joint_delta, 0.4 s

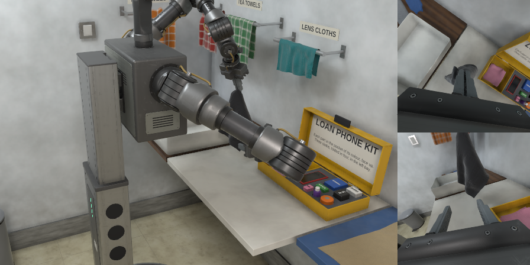R joints 58 55 -97 116 -4 15 -127, 426 -99 946, 12 96 -26, 99 -12 0, 60. L joints 129 6 -118 121 -68 4 40, 500 118 1106, 39 16 -91, 37 -93 0, 2. Torso joints 771. Base. Camera -403 -1389 1648, 39 83 -39, 90 -43 1

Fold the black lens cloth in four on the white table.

R500500500501500499500500 L570507576559494593538503 B500500500
